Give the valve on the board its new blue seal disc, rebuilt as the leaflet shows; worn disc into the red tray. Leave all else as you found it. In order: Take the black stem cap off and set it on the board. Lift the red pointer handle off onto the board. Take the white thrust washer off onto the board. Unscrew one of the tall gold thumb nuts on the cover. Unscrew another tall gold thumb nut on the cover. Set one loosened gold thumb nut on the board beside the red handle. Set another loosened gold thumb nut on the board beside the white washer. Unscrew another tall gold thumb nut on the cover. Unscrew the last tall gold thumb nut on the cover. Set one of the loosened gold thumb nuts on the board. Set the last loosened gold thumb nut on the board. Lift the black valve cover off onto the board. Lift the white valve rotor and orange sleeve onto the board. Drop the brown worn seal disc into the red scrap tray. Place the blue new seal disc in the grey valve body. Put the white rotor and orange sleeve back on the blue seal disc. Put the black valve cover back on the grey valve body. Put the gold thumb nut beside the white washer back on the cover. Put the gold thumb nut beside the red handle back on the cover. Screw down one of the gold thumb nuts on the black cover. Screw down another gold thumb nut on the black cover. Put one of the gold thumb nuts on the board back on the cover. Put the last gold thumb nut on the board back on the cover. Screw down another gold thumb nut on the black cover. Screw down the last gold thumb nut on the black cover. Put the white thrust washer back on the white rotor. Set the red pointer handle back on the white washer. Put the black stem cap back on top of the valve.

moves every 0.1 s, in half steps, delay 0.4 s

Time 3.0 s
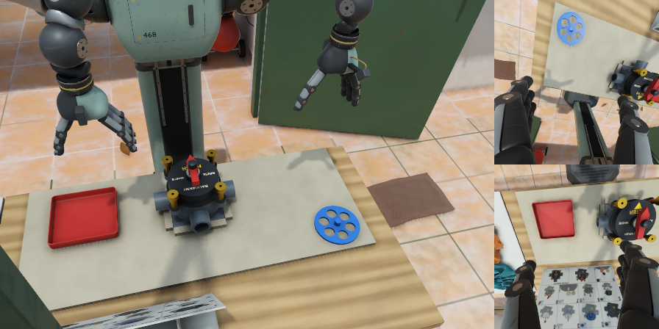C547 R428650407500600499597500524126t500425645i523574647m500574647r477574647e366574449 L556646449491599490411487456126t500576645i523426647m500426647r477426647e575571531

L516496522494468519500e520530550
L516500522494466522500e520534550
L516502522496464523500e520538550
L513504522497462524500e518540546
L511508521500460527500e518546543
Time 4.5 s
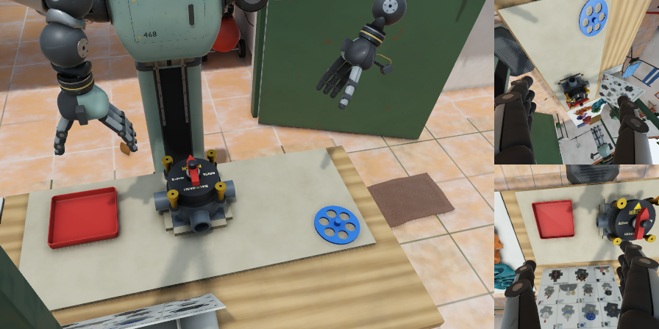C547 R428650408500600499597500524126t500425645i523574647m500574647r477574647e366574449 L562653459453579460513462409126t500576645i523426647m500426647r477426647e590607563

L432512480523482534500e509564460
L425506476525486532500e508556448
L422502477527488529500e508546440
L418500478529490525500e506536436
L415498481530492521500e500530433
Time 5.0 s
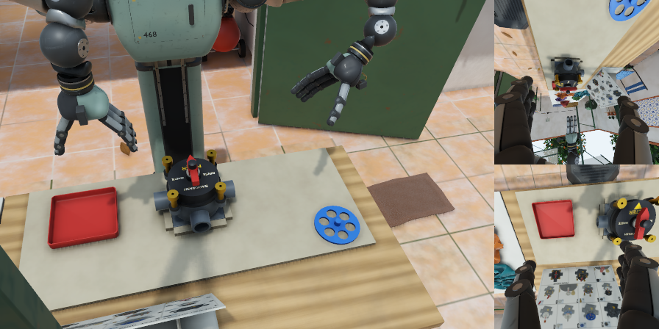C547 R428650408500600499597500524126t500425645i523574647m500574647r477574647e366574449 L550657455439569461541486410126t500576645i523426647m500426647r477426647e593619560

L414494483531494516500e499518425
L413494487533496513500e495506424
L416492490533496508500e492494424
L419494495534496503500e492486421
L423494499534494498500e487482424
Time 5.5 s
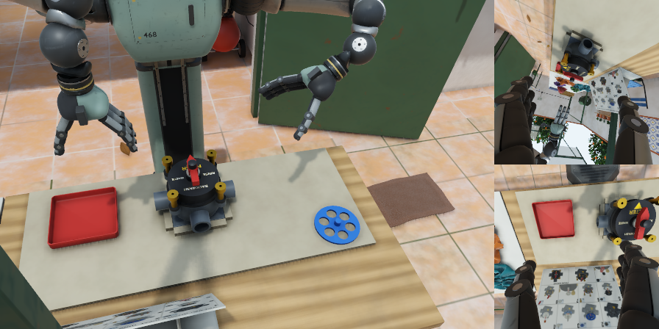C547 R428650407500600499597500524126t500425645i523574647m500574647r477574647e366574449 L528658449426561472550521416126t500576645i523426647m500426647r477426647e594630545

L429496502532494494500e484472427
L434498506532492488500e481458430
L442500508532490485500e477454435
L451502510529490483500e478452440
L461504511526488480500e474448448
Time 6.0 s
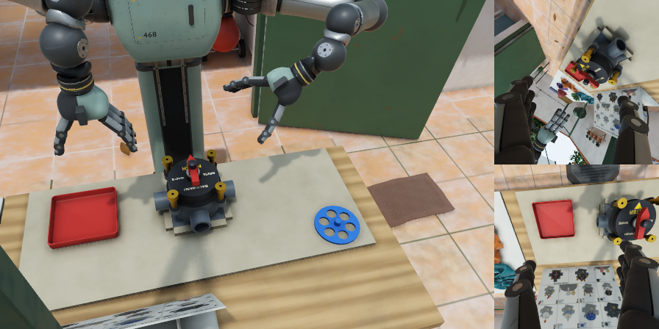C547 R428650407500600499597500524126t500425645i523574647m500574647r477574647e366574449 L504657447425566490553550431126t500576645i523426647m500426647r477426647e591626521

L468506512525486477500e469438451
L477506511522484474500e470438458
L485506508520482475500e468440464
L493506508518480473500e467436471
L502506507514478472500e466434478
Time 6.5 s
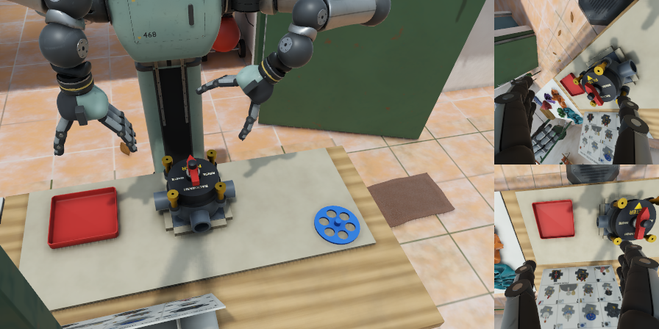C547 R428650407500600499597500524126t500425645i523574647m500574647r477574647e366574449 L493658449437577501567555450126t500576645i523426647m500426647r477426647e586616508

L506506505511476472500e465438482
L512506505511476472500e465440485
L516504503508476473500e464442490
L520500502507476474500e466444494
L523498501504476477500e467448498
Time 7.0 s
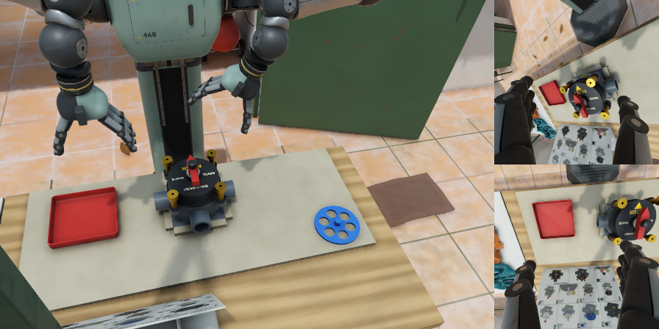C547 R428650407500600499597500524126t500425645i523574647m500574647r477574647e366574449 L492661451457590505586543473126t500576645i523426647m500426647r477426647e578598500

L524496500501476477500e469452502
L524496503500478479500e469458502
L526496501500480482500e472462502
L524494500499482483500e473464503
L521494500499482483500e475470502
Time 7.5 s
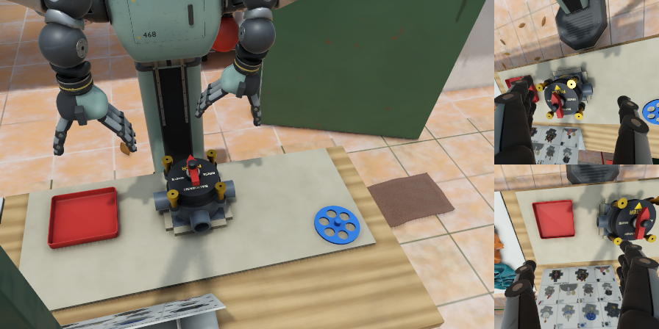C547 R428650407500600499597500524126t500425645i523574647m500574647r477574647e366574449 L498662450480598504598520500126t500576645i523426647m500426647r477426647e567580499

L520494502499484486500e479476503
L517494502498486490500e482478505
L514494502499490492500e486482504
L511494502498492493500e487488499
L507494501498494496500e490492499
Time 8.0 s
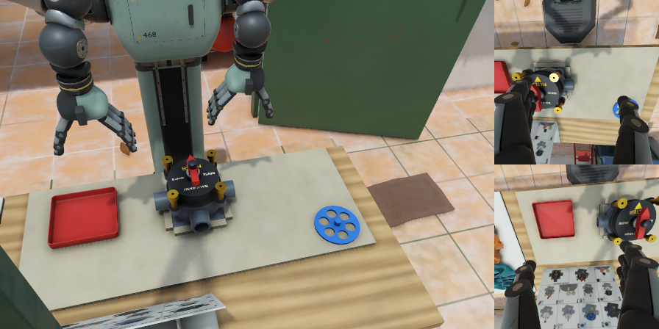C547 R428650407500600499597500524126t500425645i523574647m500574647r477574647e366574449 L504661450494600501599506516126t500576645i523426647m500426647r477426647e562573500

L504498501
hold
hold
hold
hold
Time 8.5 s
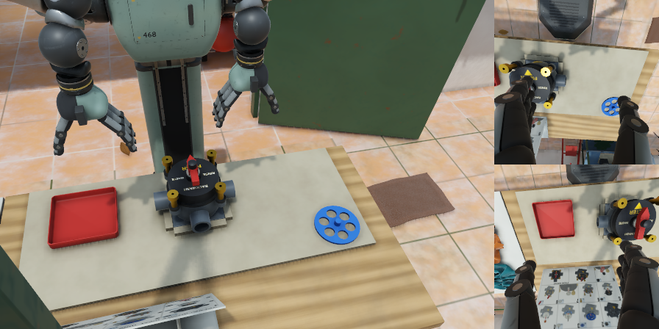C547 R428650407500600499597500524126t500425645i523574647m500574647r477574647e366574449 L507660450500600500597500524126t500576645i523426647m500426647r477426647e559568502

hold
L499496504
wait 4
R499498502
R494494500
R490492499498500499500
R487490499496502499500e492492509
R484486500496502499500e491488513
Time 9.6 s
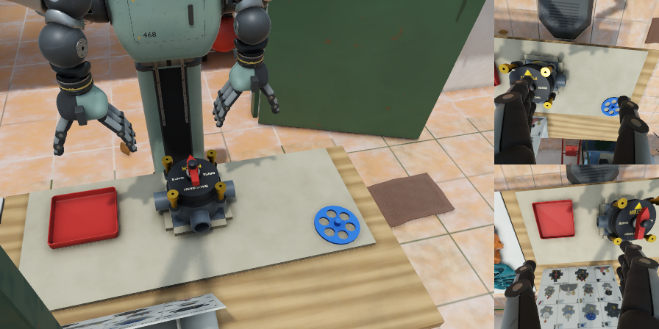C547 R428650407500600499597500524126t500425645i523574647m500574647r477574647e366574449 L507659450500600500597500524126t500576645i523426647m500426647r477426647e559568502

R480484498496502499500e488488516
R479482497494502498500e484488518
R476480497494502498500e480488520
R471478496495502496500e479486524
R469478496494504495500e476486527
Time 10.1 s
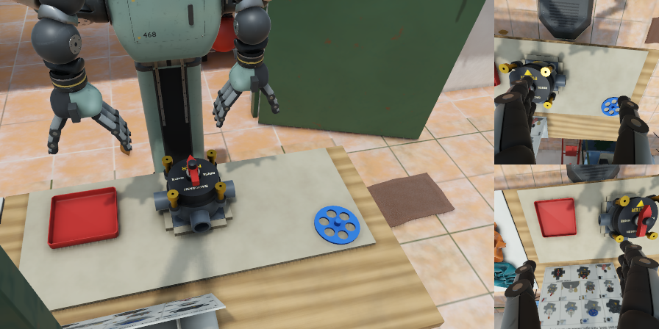C547 R425648407501600497597500523126t500425645i523574647m500574647r477574647e363572452 L507659450500600500597500524126t500576645i523426647m500426647r477426647e559568502

R467476498494504495500e474488530
R466474499492502493500e471488533
R465474501492502493500e468488536
R462472504492504493500e467490538
R461472505491504492500e464494541
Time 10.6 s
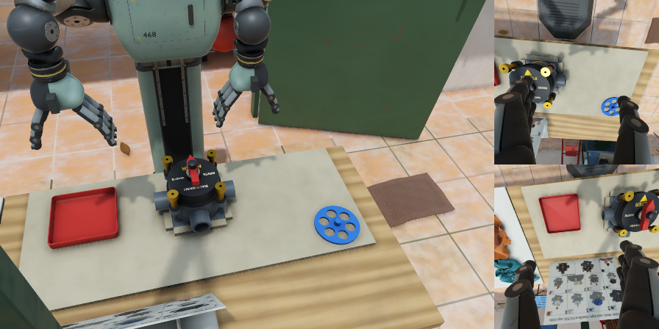C547 R417642405505600491598497520126t500425645i523574647m500574647r477574647e355568460 L507660450499600500597500524126t500576645i523426647m500426647r477426647e559568502

R462474507492502491500e462496544
R462476509494502489500e460498545
R464476511492502488500e459502547
R467478513491500486500e458508548
R469480518492500485500e458512551
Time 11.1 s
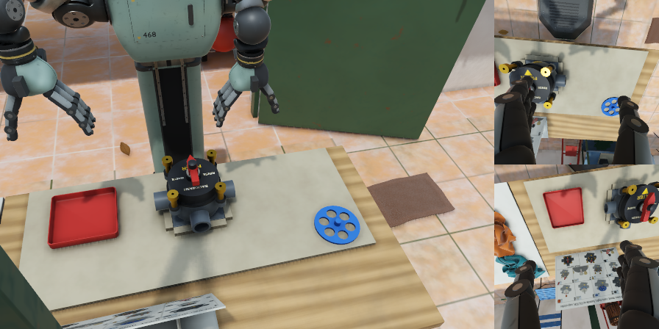C547 R407635404512598484598491518126t500425645i523574647m500574647r477574647e345566472 L507660450499600500597500524126t500576645i523426647m500426647r477426647e559568502

R470482519493498483500e456516550
R476484519493498483500e458522545
R481486521493498481500e458528545 L500500503
R483490522494496479500e458534545
R483492522494498479500e459540541
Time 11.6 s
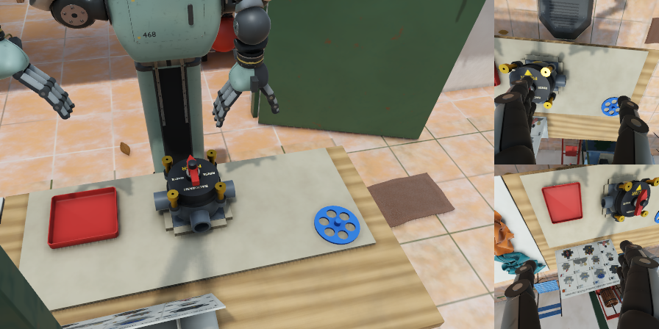C547 R398630407524594477596480518126t500425645i523574647m500574647r477574647e332569486 L507660450499600500597500524126t500576645i523426647m500426647r477426647e559568502

R486498522496500478500e458548535
R488504519498502475500e459556528
R490510515501504474500e462562519
R492516512504506474500e465568512
R498522509510506474500e470570503
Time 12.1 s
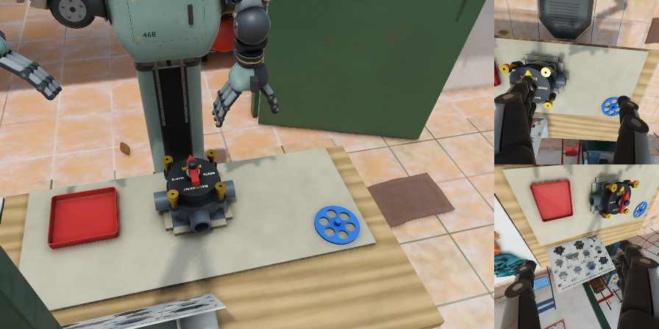C547 R393627412540587473591465522126t500425645i523574647m500574647r477574647e322577496 L507660450499600500597500524126t500576645i523426647m500426647r477426647e559568502

R505526507512506474500e474574493
R513528506513504477500e480574483
R526530507513500477500e487572475
R542532507514498478500e494572465
R553528509516494479500e500568455
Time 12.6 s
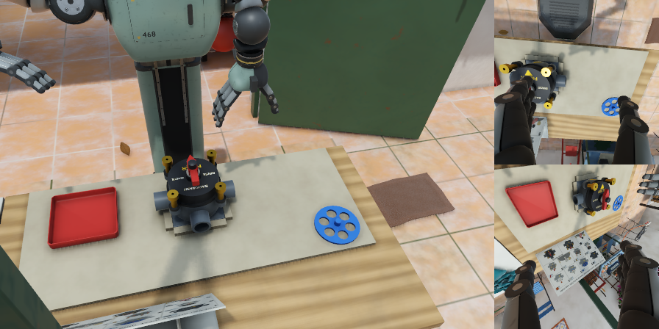C547 R390631415561574473579440516126t500425645i523574647m500574647r477574647e310599501 L507660450500600500597500524126t500576645i523426647m500426647r477426647e559568502

R562526512516492482500e506566444
R570522514515488486500
R576518516514486491500e521548433
R581518520512484492500e524538433
R582512525511482496500e531524431
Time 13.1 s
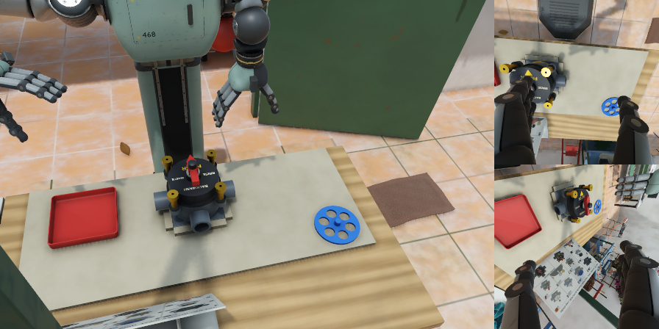C547 R400639416576562484564424507126t500425645i523574647m500574647r477574647e309618491 L507660450500600500597500524126t500576645i523426647m500426647r477426647e559568502

R581510529510480501500e537512428
R580508533507480504500e538502430
R576510535508480507500e544496432
R572510537506482511500e544484432
R563510537504482514500e549476439
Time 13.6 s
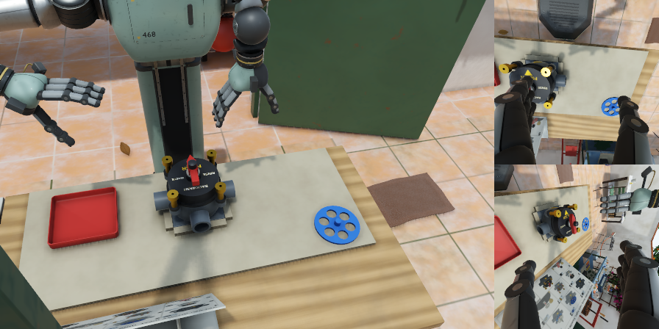C547 R419644420582558501557418506126t500425645i523574647m500574647r477574647e314626477 L507660450500600500597500524126t500576645i523426647m500426647r477426647e559568502

R558512537501482517500e549466442
R549514535500484518500e549458450
R542516534497486521500e548454454
R533518532496488523500e550450461
R524518527494490524500e549444469
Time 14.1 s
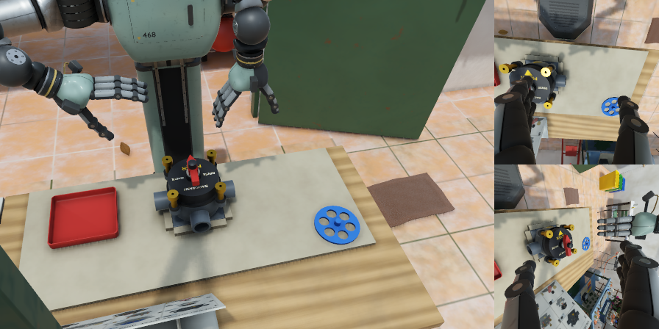C547 R441648431574564521563424513126t500425645i523574647m500574647r477574647e329621456 L507660450500600500597500524126t500576645i523426647m500426647r477426647e559568502

R516518522494492524500e548442476
R508518518493494526500e548438481
R502518513492496527500e546436487
R496516507490498526500e543438493
R490514502489498525500e541442499
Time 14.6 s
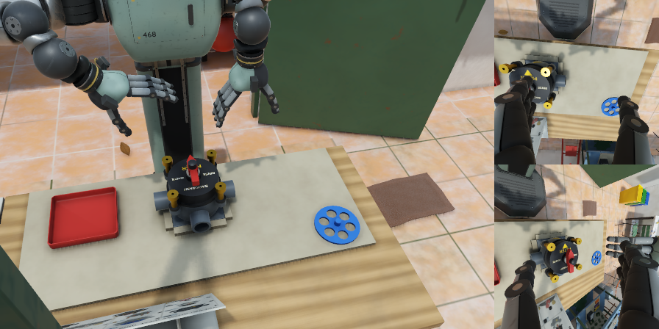C547 R449653438558577527574437522126t500425645i523574647m500574647r477574647e339610448 L507660450500600500597500524126t500576645i523426647m500426647r477426647e559568502

R486512498489500525500e541442502
R483510495490502523500e540444506
R480508493489504522500e535446509
R478506491489504522500e533452511
R477502490490504520500e532454512
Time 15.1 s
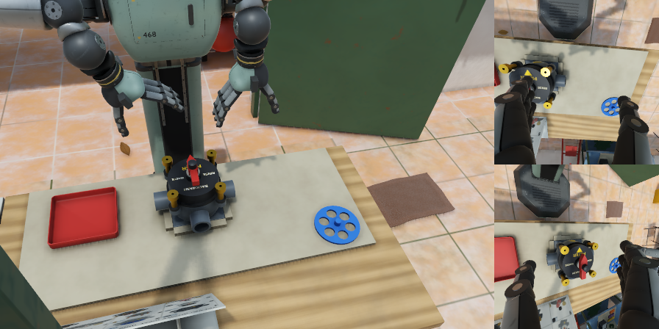C547 R449659440534591521587460529126t500425645i523574647m500574647r477574647e352590446 L507660450500600500597500524126t500576645i523426647m500426647r477426647e559568502

R477500490490504518500e528458514
R478498489488504516500e525462514
R478498489490504515500e522468514
R480496490492506512500e521472513
R481496491492506512500e518474513
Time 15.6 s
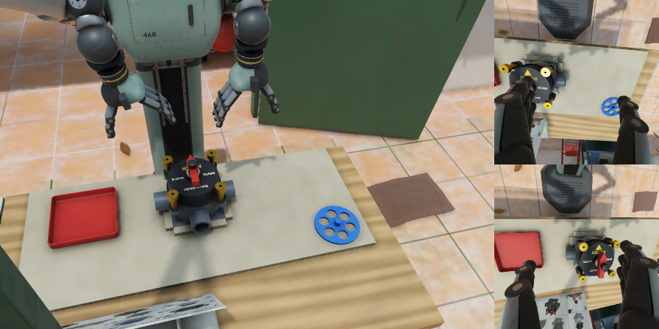C547 R443661437517598512593480529126t500425645i523574647m500574647r477574647e359579449 L507660450500600500597500524126t500576645i523426647m500426647r477426647e559568502

R483496493494504510500e518478510
R484496494495502509500e513484509
R488496495495502506500e510488506
R491498498e507492504
R496496499499502502500
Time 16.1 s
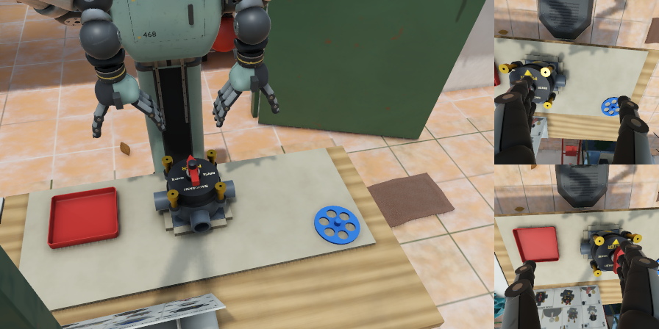C547 R437660433504600503597495525126t500425645i523574647m500574647r477574647e364569454 L507660450500600500597500524126t500576645i523426647m500426647r477426647e559568502

R499498502
hold
hold
hold
hold
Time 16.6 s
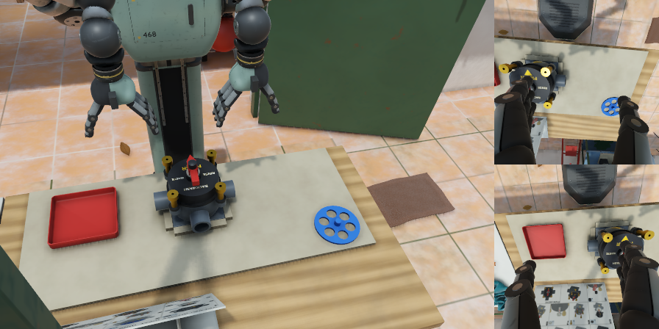C547 R435660432500600500597500524126t500425645i523574647m500574647r477574647e365567455 L507660450500600500597500524126t500576645i523426647m500426647r477426647e559568502

hold
R499496504
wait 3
Ri500502499r500502499
Ri500510496r500510496
Ri500517491r500517491
Ri500516492r500516492
Ri500516490r500516490
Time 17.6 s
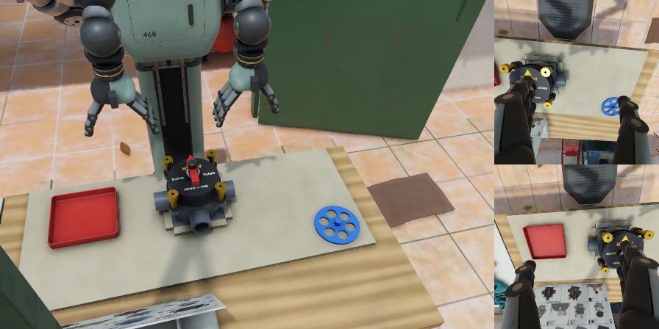C547 R435659432500600500597500524126t500425645i523574647m500574647r477574647e365567455 L507660450500600500597500524126t500576645i523426647m500426647r477426647e559568502

Ri500513491r500513491
Ri500510492r500510492
Ri500504496r500504496
Ri500503497r500503497
R507502501t500504500i500502498m500497500r500502498 L506500502t500496500i500504500m500504500r500504500
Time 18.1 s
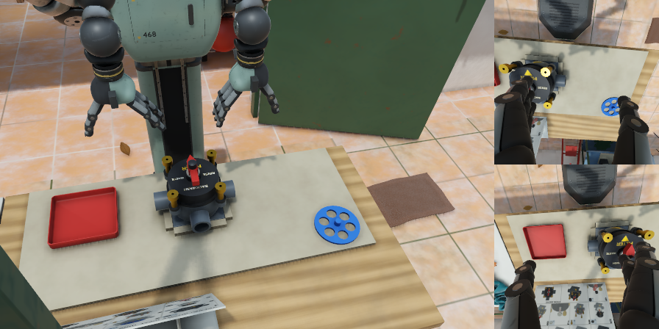C547 R435659432500600500597500524126t500424645i523595636m500574647r477595636e365567455 L507660450500600500597500524126t500576645i523426647m500426647r477426647e559568502

R521506500t500507500m500493500 L518502500t500493500i500507500m500507500r500507500
R545514497t500510500m500490500 L538506499t500490500i500510500m500510500r500510500
R573522493t500510500m500490500 L562512499t500490500i500510500m500510500r500510500
R596530488t500509500m500490500 L579516498500500497500t500491500i500510500m500510500r500510500
R610534487t500508500m500490500e611514470 L583518496t500492500i500510500m500510500r500510500e527516524
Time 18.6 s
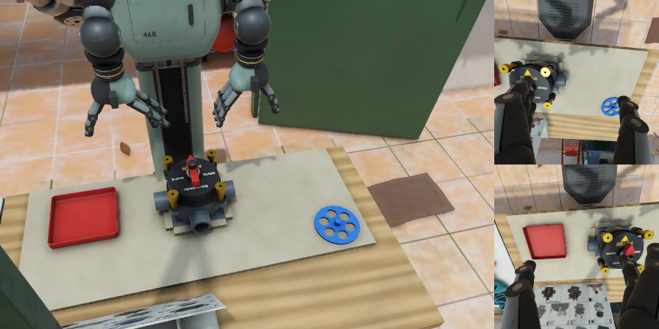C547 R436660432500600500597500524126t500426645i523602630m500572647r477602630e367567454 L508660450500600500597500524126t500573645i523428647m500428647r477428647e560569503

R606534489497498500500t500506499m500489499e611516480 L568514496t500494500i500511500m500511500r500511500e523512520
R599532491t500506499m500489499e602522484 L547508498t500494500i500511500m500511500r500511500e515510513
R577524491t500506500m500489499e580522488 L523502501t500493500i500511500m500511500r500511500
R549516493t500508500m500489495e553516494 L506498502t500492499i500511500m500511500r500511500
R524508497t500508500m500489490 Lt500492499i500511500m500511500r500511500
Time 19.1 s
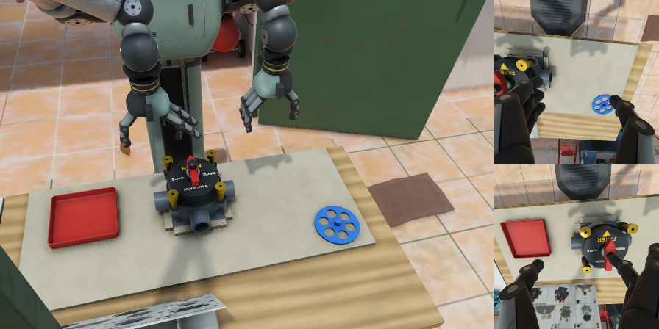C547 R459668429499600501597500524098t500440646i523602629m500556647r477602629e393571447 L526664448500600500597500524098t500560646i523444647m500444647r477444647e568573509

R507502501t500509500m500489487 Lt500491500i500512500m500512500r500512500
Rt500509496m500490489 Lt500490500i500512500m500512500r500512500
Rt500509493m500490493 Lt500490500i500511500m500511500r500511500
Rt500509490m500491497 Lt500490500i500505500m500505500r500505500
Rt500509488m500497499 Lt500490500i500504500m500504500r500504500
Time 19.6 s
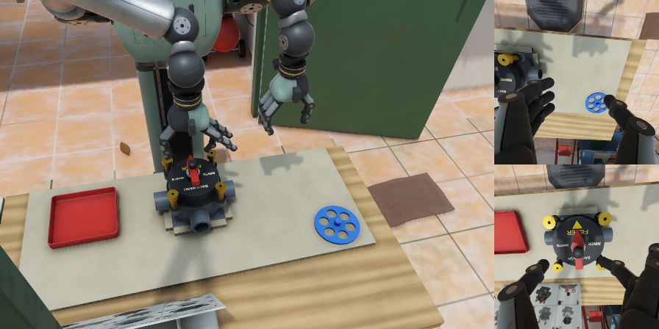C547 R475673427499600500597501524070t500449645i523602629m500537639r477602629e406574445 L531665448501600500597499524072t500551645i523461647m500461647r477461647e569573510

Rt500509489m500497500 Lt500489500
R494498500t500509493m500498500 L494498500t500499500
Rt500508497 Lt500491498i500506499m500506499r500506499
Rt500507500 Lt500498500i500500499m500500499r500500499
Rt500497503i500499500m500496498r500499500 Lt500495500i500499500m500499500r500499500
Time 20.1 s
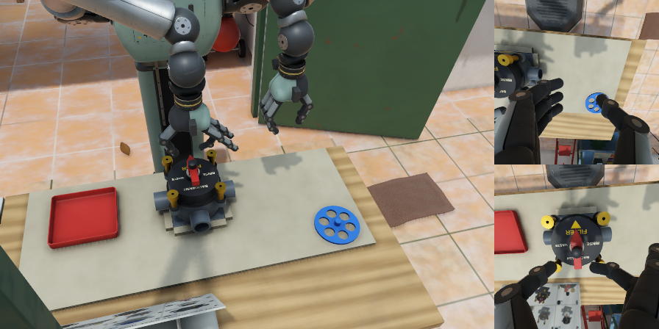C547 R475673427500600499597500524044t500464634i523602629m500526630r477602629e406574445 L532665448501600500597499524048t500538645i523472647m500472647r477472647e569573510

Rt500503500i500501500m500499500r500501500 Lt500493499i500502500m500502500r500502500
R499500502t500503500 Lt500497500i500499500m500499500r500499500
R499508502 Li500499500m500499500r500499500
R499518502
R498532499
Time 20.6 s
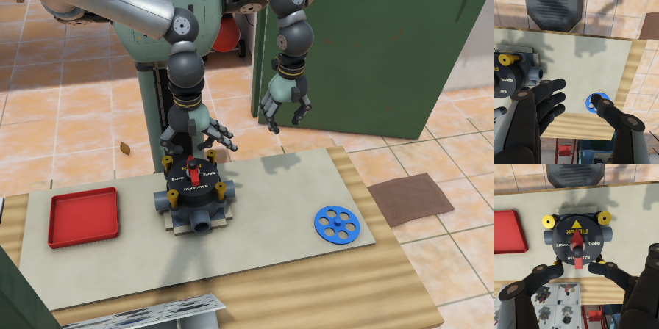C547 R475673426500600499597500524033t500471630i523602630m500522630r477602630e406574445 L531665448501600500597499524039t500531645i523474646m500474646r477474646e569573510

R498544499
R499546502
R497540503
R497528503
R499514502
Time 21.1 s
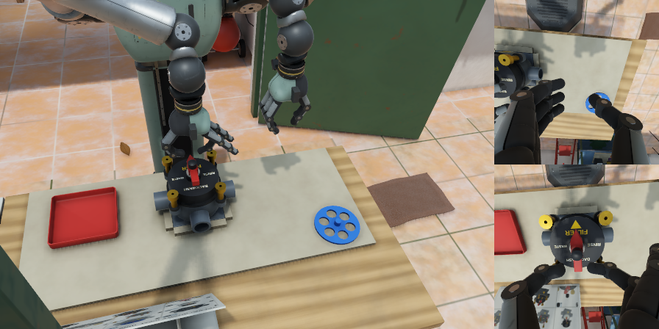C547 R475678426500600500597501524030t500475629i523603629m500522630r477603629e407578443 L531665448501600500597499524037t500528645i523473646m500473646r477473646e569573510

hold
R496500502
hold
hold
Rm500499500 L499498502500498500500
